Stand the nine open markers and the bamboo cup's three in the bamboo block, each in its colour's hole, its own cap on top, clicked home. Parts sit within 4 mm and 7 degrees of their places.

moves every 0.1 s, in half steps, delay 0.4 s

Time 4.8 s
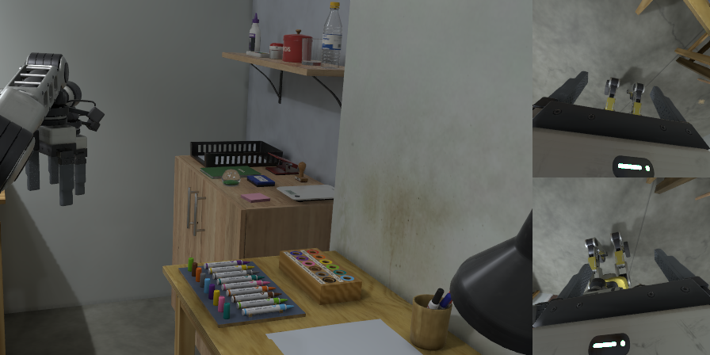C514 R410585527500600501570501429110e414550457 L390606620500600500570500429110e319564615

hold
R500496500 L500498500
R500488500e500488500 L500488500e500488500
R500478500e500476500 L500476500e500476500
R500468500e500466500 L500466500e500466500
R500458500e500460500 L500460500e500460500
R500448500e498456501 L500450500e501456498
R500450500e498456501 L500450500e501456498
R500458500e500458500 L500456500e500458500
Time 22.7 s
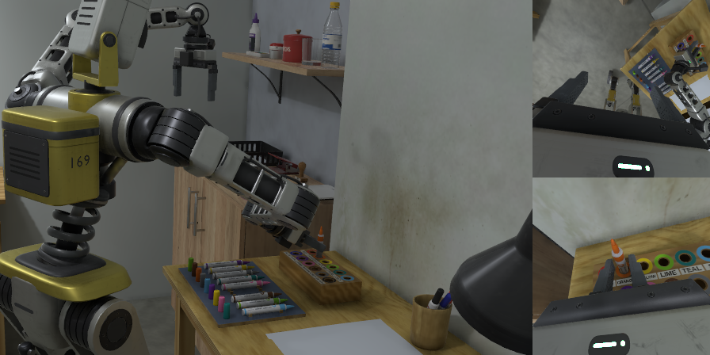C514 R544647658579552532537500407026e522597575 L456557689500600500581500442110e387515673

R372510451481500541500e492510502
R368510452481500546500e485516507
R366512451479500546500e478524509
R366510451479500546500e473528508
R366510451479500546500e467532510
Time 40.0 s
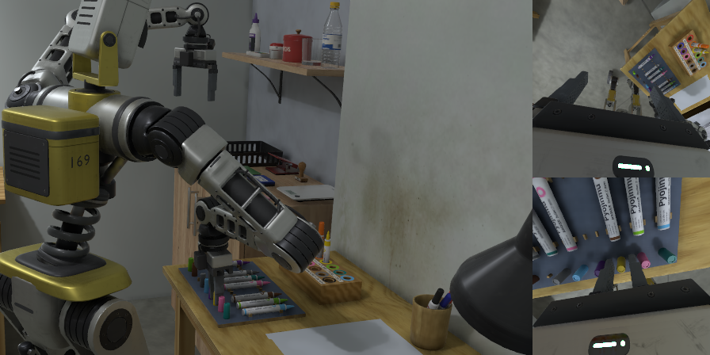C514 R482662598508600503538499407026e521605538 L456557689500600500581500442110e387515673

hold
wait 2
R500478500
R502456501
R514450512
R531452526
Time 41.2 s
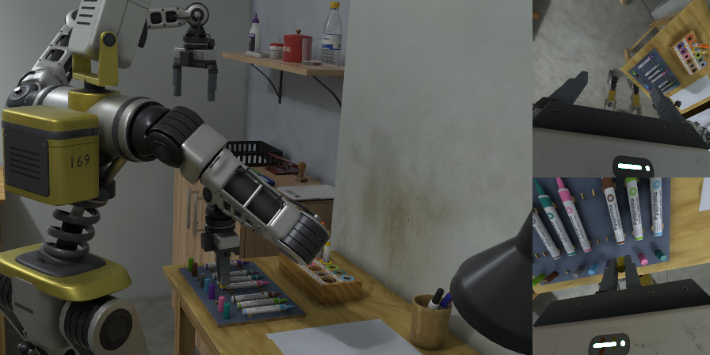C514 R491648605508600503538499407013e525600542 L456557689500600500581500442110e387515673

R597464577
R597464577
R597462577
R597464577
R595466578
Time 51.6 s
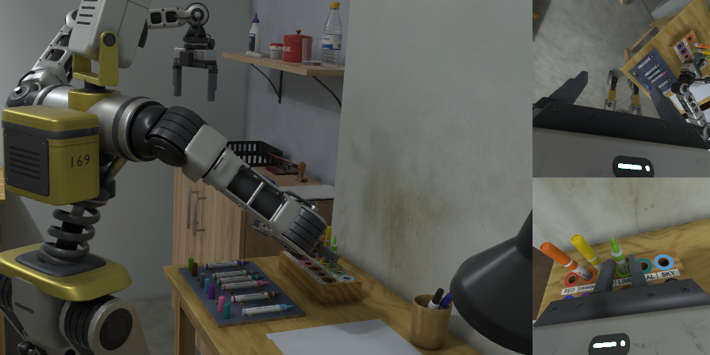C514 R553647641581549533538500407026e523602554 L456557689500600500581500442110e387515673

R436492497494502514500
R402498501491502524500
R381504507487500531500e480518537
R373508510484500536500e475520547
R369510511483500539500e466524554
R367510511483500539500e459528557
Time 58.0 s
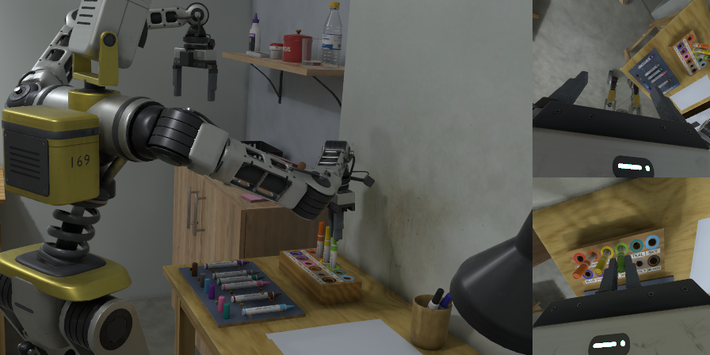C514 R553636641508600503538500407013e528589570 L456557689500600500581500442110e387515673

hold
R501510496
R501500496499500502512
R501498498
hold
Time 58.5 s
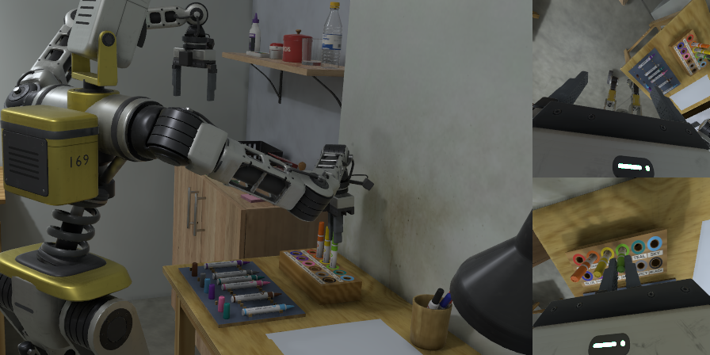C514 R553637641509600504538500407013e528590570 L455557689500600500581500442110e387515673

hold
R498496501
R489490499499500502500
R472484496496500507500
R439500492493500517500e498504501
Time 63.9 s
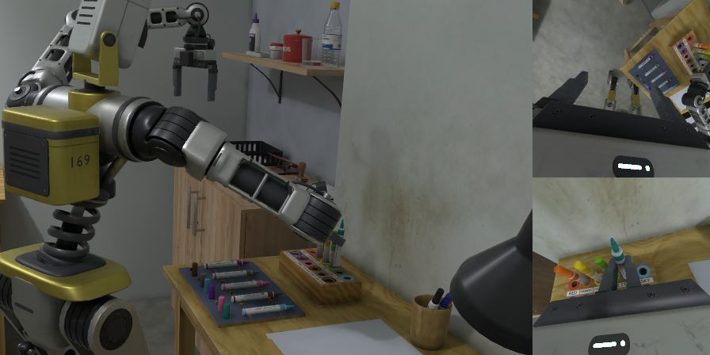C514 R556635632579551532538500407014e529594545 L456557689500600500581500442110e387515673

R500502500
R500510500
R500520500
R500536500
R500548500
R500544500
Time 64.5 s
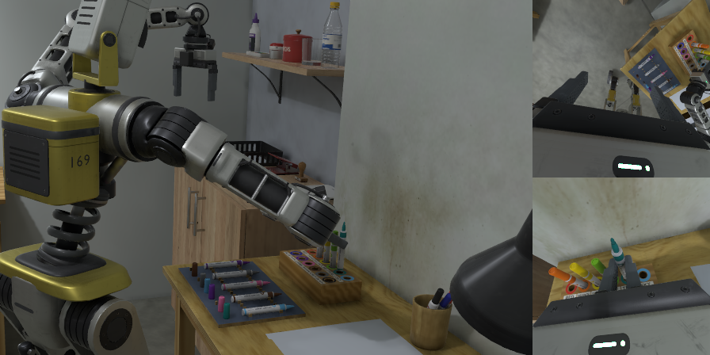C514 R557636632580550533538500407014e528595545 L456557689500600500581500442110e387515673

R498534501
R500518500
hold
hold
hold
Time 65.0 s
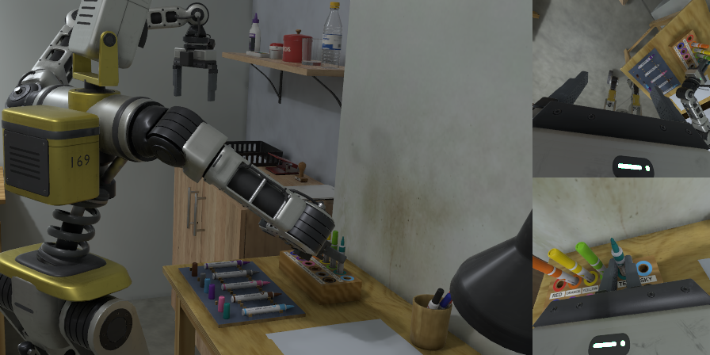C514 R557647632580550533538500407014e526599546 L456557689500600500581500442110e387515673

R500500500500500500512
hold
hold
hold
R488498493499500502500
R466492479496500507500
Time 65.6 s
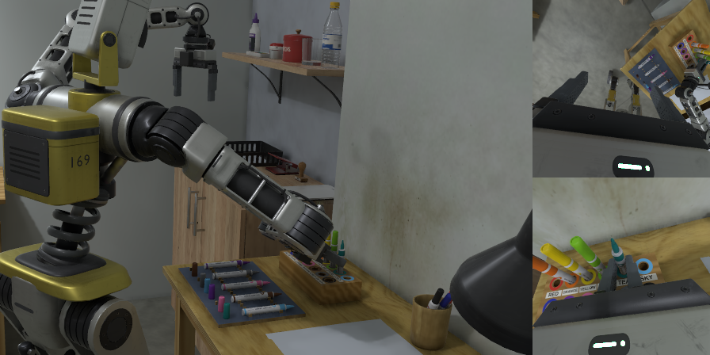C514 R557647632580550533538500407026e526599546 L456557689500600500581500442110e387515673

R441494457491500519500e509482474
R416500436485500534500e512476463
R398506420481500546500e510474457
R390510412476500551500
R389512411477500553500
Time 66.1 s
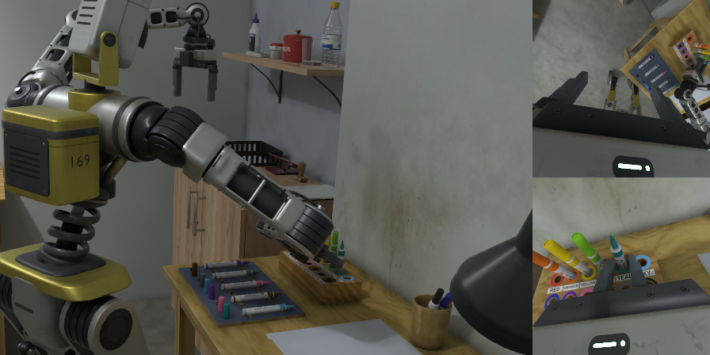C514 R552646629578554532538500407026e526598543 L456557689500600500581500442110e387515673

R386512409477500553500
R386510407475500556500
R384508408475500556500e503468463
R387510411477502553500
R393512418477502549500
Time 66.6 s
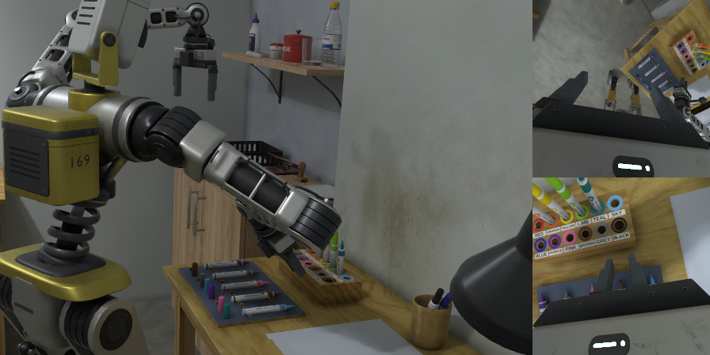C514 R520648605542589518538500408026e528591530 L456557689500600500581500442110e387515673

R415516434481500541500
R447520458489500526500
R475516478493500512500
R489508493497500505500
hold
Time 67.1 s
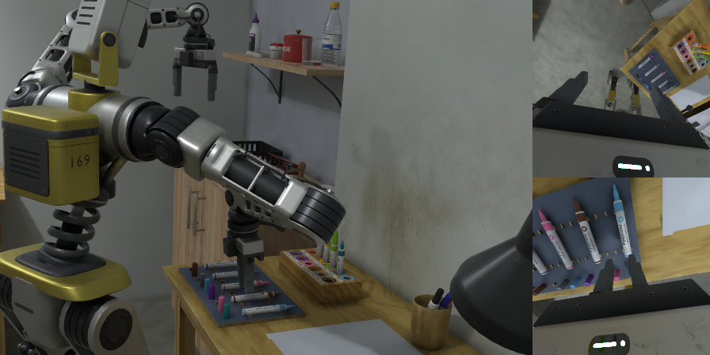C514 R493651585501600500538500407026e527585522 L456557689500600500581500442110e387515673

hold
R502520499
R502538499
R500542500
R500534500
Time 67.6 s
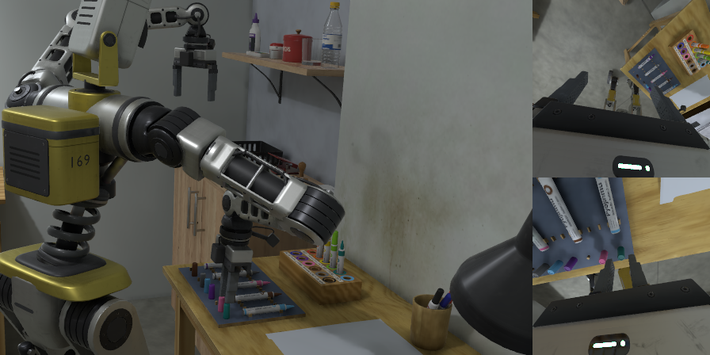C514 R488653581492600497538500407026e527585521 L456557689500600500581500442110e387515673

R498520501
hold
hold
R502498499500500500474
hold
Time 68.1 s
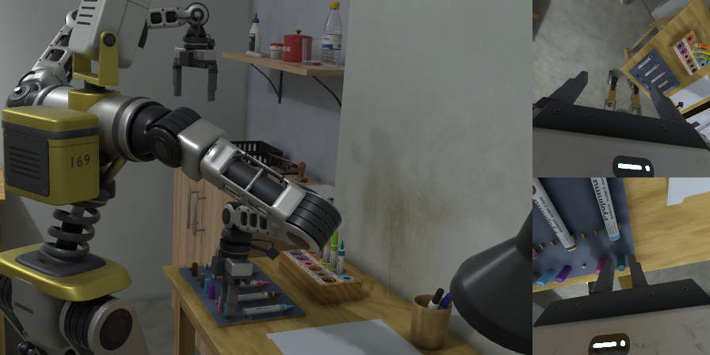C514 R488662581492600496538500407026e525589521 L456557689500600500581500442110e387515673

R500500500
hold
hold
hold
R500478500
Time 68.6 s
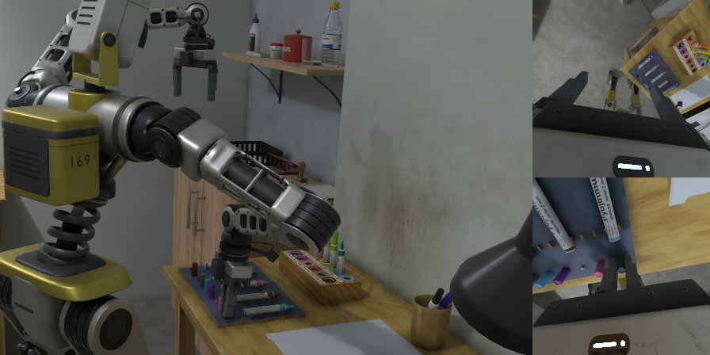C514 R488662581492600497538500407013e525589521 L456557689500600500581500442110e387515673

R502458501
R514450512
R530452524
R558454545
R582456563
R594458574
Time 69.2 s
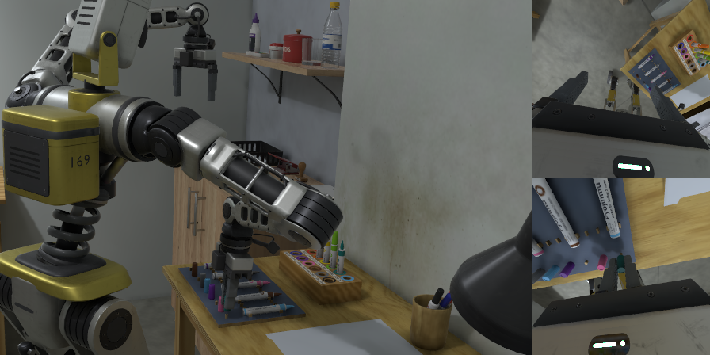C514 R489655582492600497538500407013e527586521 L456557689500600500581500442110e387515673

R596462575
R596464575e513504555
R596464575e512502561
R597464577
R597464577
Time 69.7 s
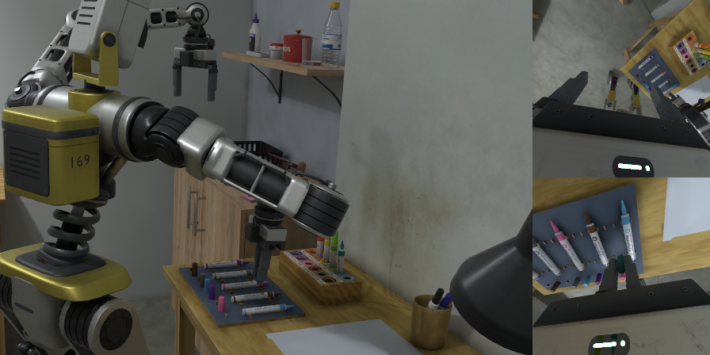C514 R513642600491600496538500407013e530585529 L456557689500600500581500442110e387515673

R598464575
R598466573
R591472571
R580480563
R557496543
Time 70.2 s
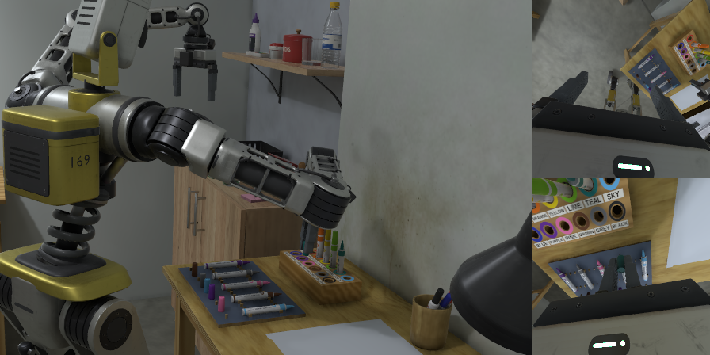C514 R540632620491599496538500407013e533585549 L456557689500600500581500442110e387515673

R532508524
R513510509
hold
R502502499
hold
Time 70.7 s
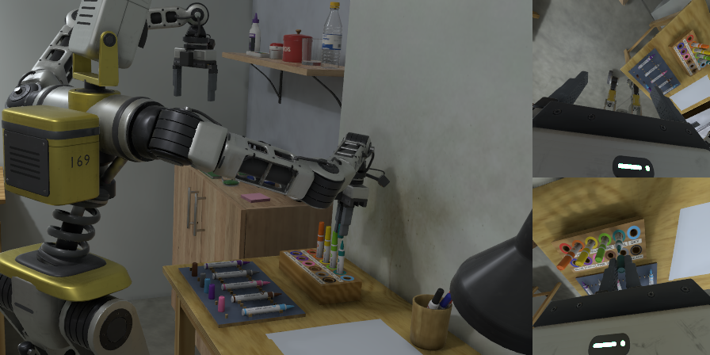C514 R555629632491600497538500407013e532581567 L456557689500600500581500442110e387515673

hold
R500518500
R500534500
R500538500
R498530501
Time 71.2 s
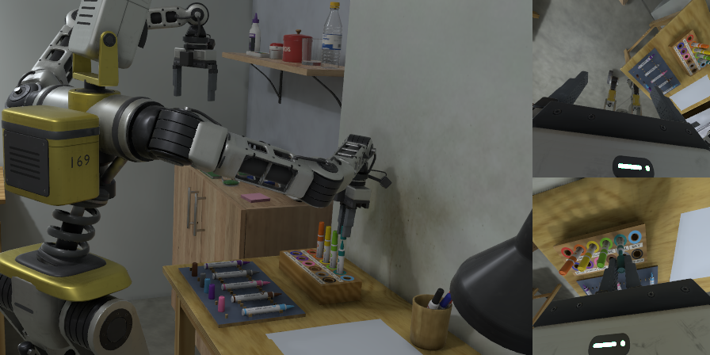C514 R556630632492600497538500407013e532581568 L456557689500600500581500442110e387515673

R498524501
R499524498
R501526496
hold
hold
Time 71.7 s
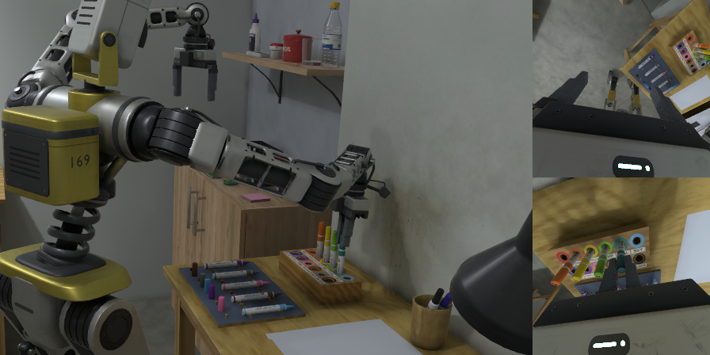C514 R556636632492600497538501407013e531584568 L455557689500600500581500442110e387515673

R501512496
R501502496498502501513
R501500498
R500500500500500500500
hold
R500496500
R499478498
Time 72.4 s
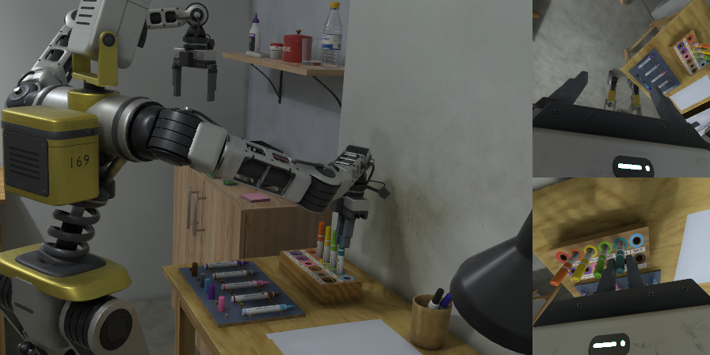C514 R556636632492600497537500407026e531584568 L456557689500600500581500442110e387515673

R497456497e510478491
R488450489499500502500
R478458477496500507500
R464488465495500512500
R451518450494500514500
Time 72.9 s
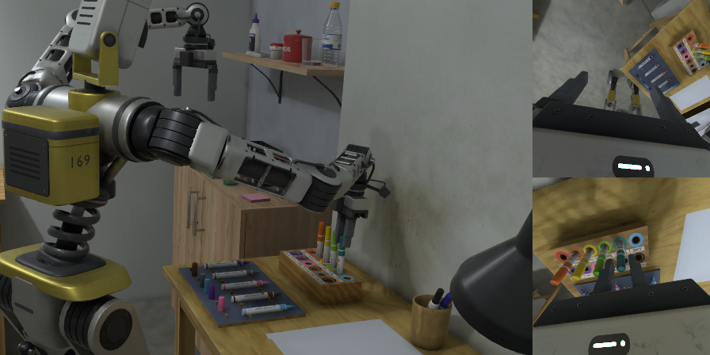C514 R556633632492600497537500407026e532582567 L456557689500600500581500442110e387515673

R436540436493500517500
R425552427492500521500
R420558424491500524500
R420558422490500522500
R420558422490500522500
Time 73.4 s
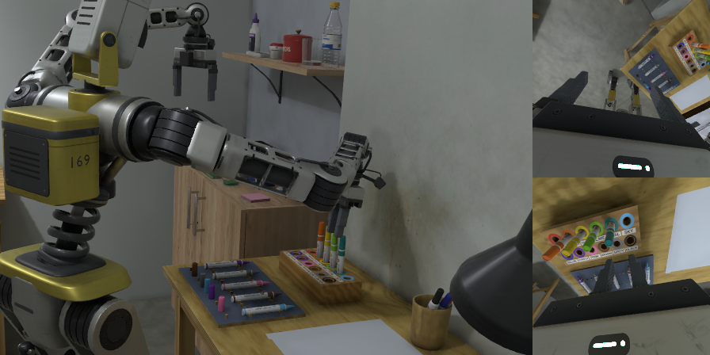C514 R544631620482598492538500407026e533584556 L456557689500600500581500442110e387515673

R422556423491500524500e492506440
R428556430490500522500
R440552441493500517500
R461542462495500512500
R484530482
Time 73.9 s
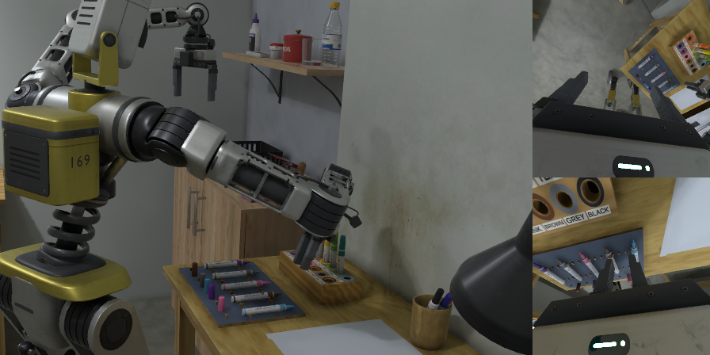C514 R524645602464592485538500407026e530589538 L456557689500600500581500442110e387515673

R494518495
R498506499
R500500500
hold
R500502500
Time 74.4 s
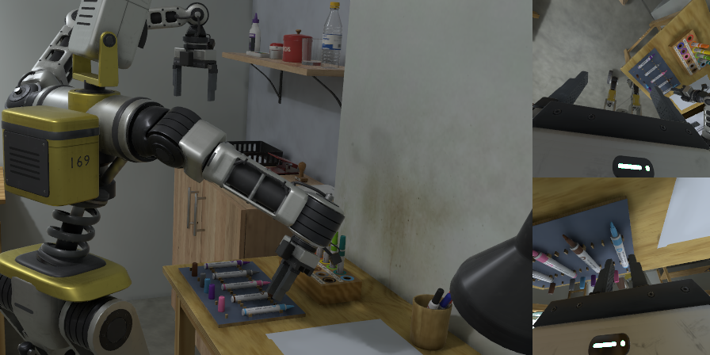C514 R513656591454587481538500407026e528591532 L456557689500600500581500442110e387515673

R500516500
R500528500
R500530500
R500524500
R500514500
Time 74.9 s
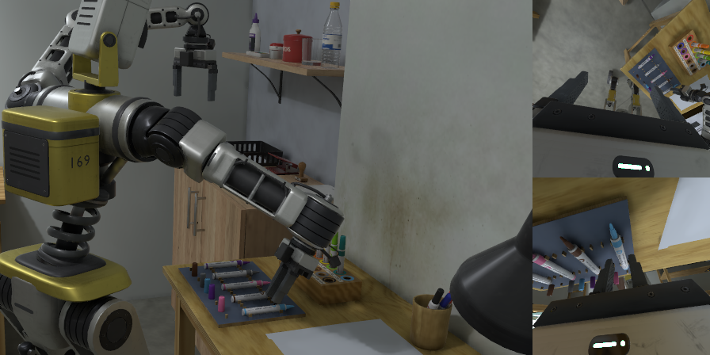C514 R513658591454587481538500407026e528592532 L456557689500600500581500442110e387515673

hold
hold
R500500500500500500474
hold
hold
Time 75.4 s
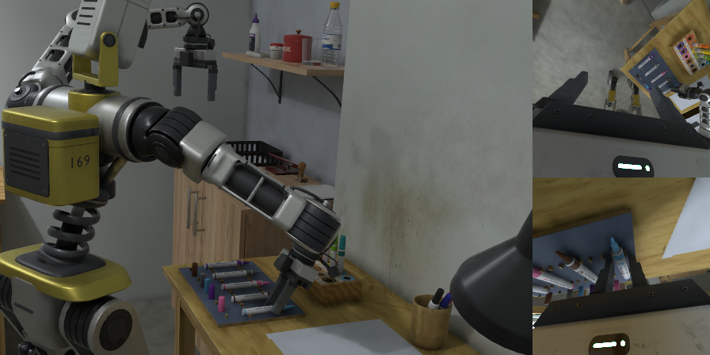C514 R513663591454587481538500407026e527594533 L456557689500600500581500442110e387515673

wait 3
R502482501
R507464504501500498500
R526452517507500483500
R545450530513500469500
R563448541519500454500
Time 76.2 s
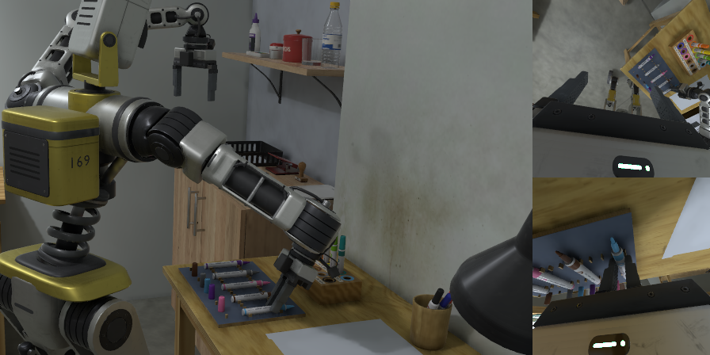C514 R513662591454587481538500407014e527593533 L456557689500600500581500442110e387515673

R571450547523500447500
R573454549525500444500
R571458547525500444500
R567462547524500442500
R562464546524500442500
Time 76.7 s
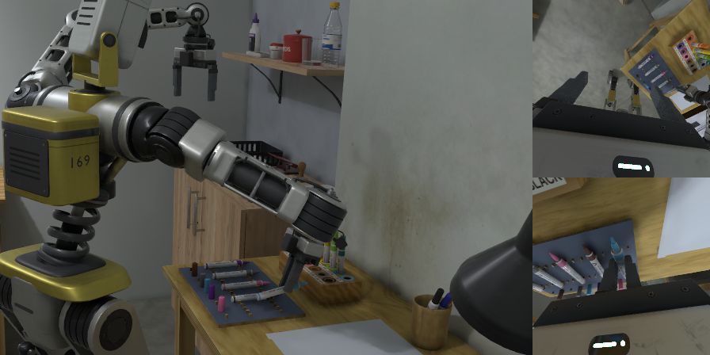C514 R524649598479597491538500407014e530586531 L456557689500600500581500442110e387515673

R560468545524500442500
R557470543526500442500
R555476542526500442500
R552480541525500444500
R549490537522500447500e492524515
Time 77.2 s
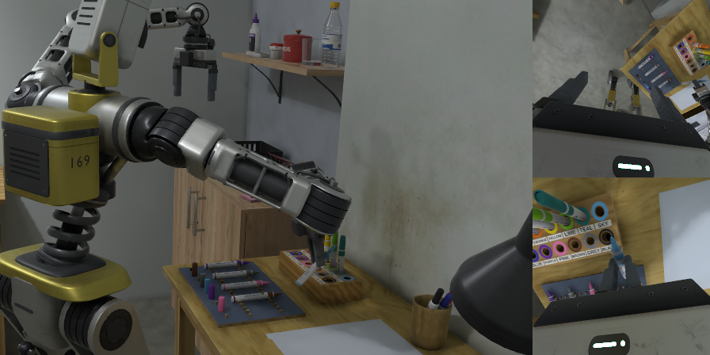C514 R543639610532594513537500407014e531585532 L456557689500600500581500442110e387515673

R543500531519500454500e492524515
R527510521513500469500
R514514510507500481500
R506510505
hold
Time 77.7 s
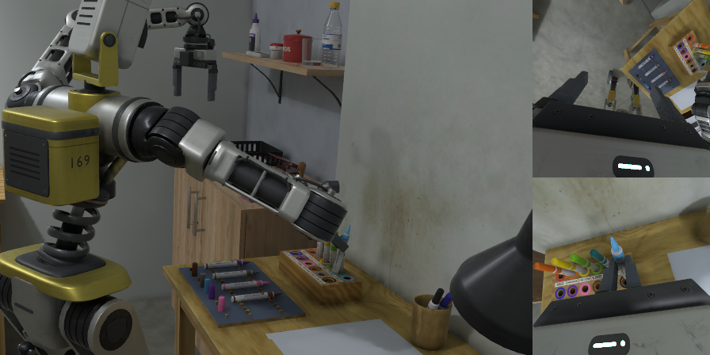C514 R557633621573561530537500407014e529590535 L456557689500600500581500442110e387515673

hold
hold
hold
hold
R501500498
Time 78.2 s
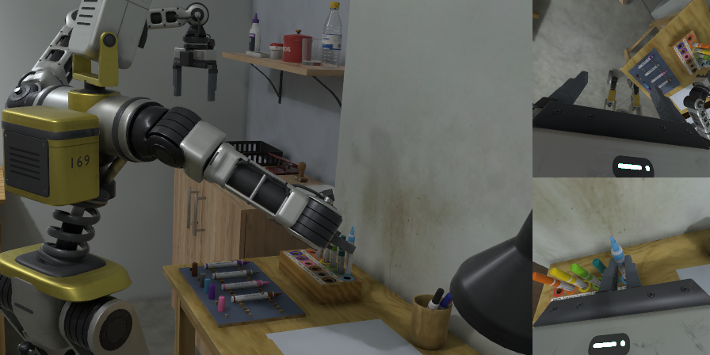C514 R560635623580550532537500407014e528593536 L456557689500600500581500442110e387515673

hold
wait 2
R500510500
R498522501
R498538499
R500546500
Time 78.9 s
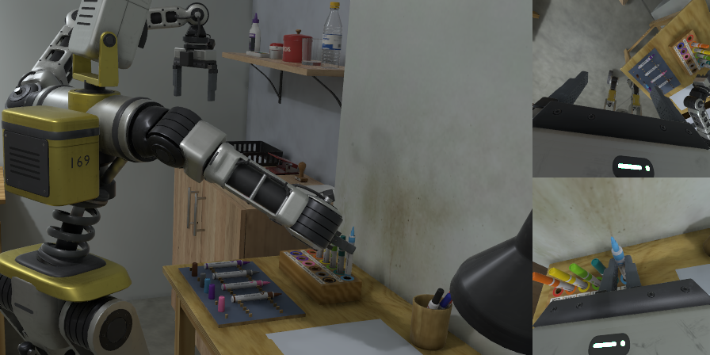C514 R560635623580550532537500407014e528593536 L456557689500600500581500442110e387515673

R500544500
R500534500
R500518500
hold
hold
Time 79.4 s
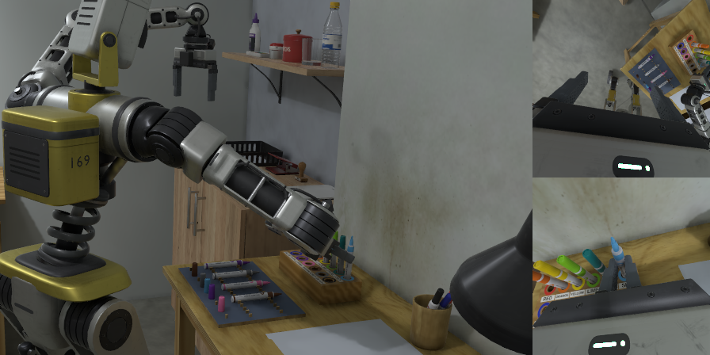C514 R560645623580550532537500407014e526597537 L456557689500600500581500442110e387515673

R500500500500500500512
hold
hold
hold
R495500497
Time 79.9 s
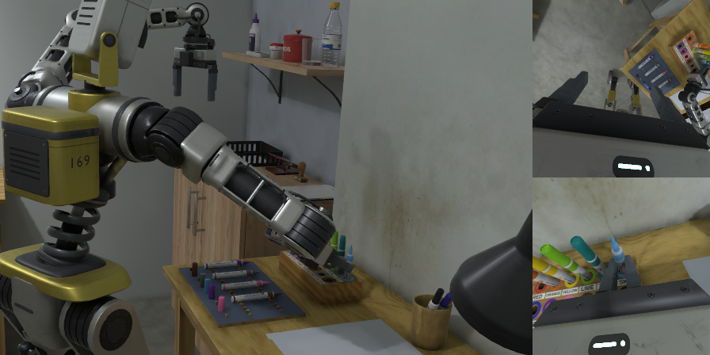C514 R560647623580550532537500407026e526598537 L456557689500600500581500442110e387515673

R475496493499500504500
R448492489495500512500
R410494486490500522500e501498502
R380502484485500534500e497506511
R364508485481500541500e492518521
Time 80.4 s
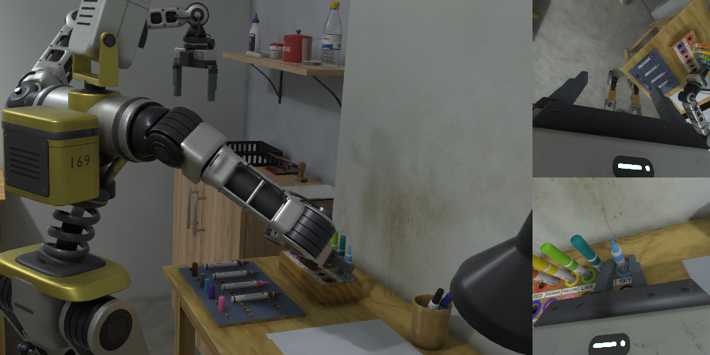C514 R558647622579552532537501407026e526598536 L456557689500600500581500442110e387515673

R357512485480500544500e487528531
R355510486481500546500e481534539
R355510486481500546500e476538543
R355510484481500546500
R355510484481500546500
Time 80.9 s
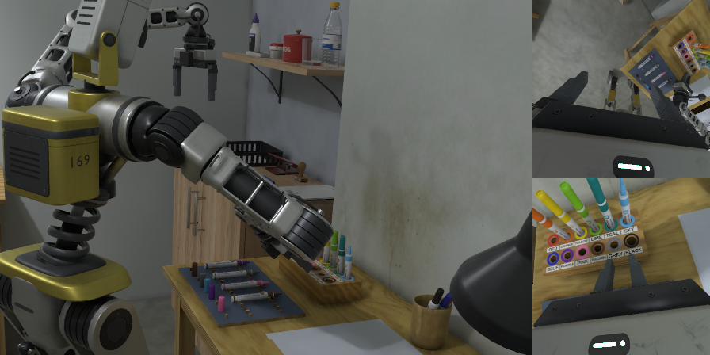C514 R526647619559577524538500407026e524601540 L456557689500600500581500442110e387515673

R360512486480500544500
R375514488483500539500e470528545
R414518491487500527500e486510529
R452520494493500517500
R480514498
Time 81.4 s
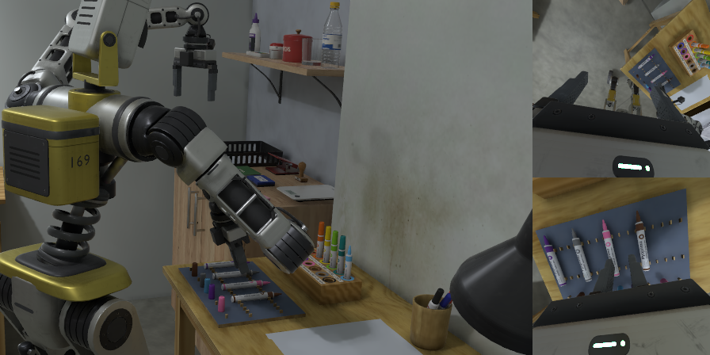C514 R488650615522597509538500407026e515613552 L456557689500600500581500442110e387515673

R496504499
hold
R500500500
R500504500
R500520500
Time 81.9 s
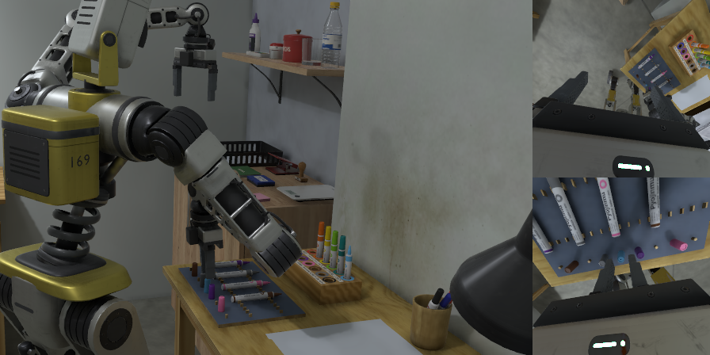C514 R475653614508600503538500407026e512615555 L456557689500600500581500442110e387515673

R500536500
R500540500
R500534500
R500520500
hold
hold
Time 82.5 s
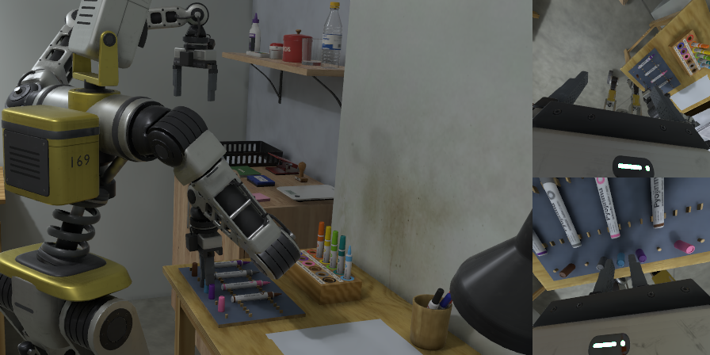C514 R475660614508600503538500407026e511616554 L456557689500600500581500442110e387515673

R500500500500500500474
hold
hold
hold
hold
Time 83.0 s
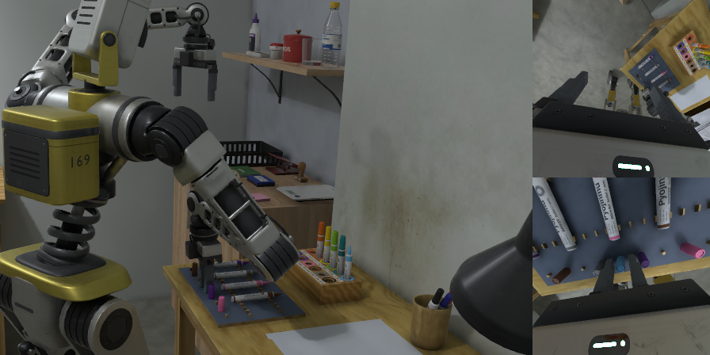C514 R475662614508600503538500407013e511616553 L456557689500600500581500442110e387515673

hold
R500478500
R504456501
R518448503
R539452505
R574454509
R602456513e550450480
R617460514e551444476
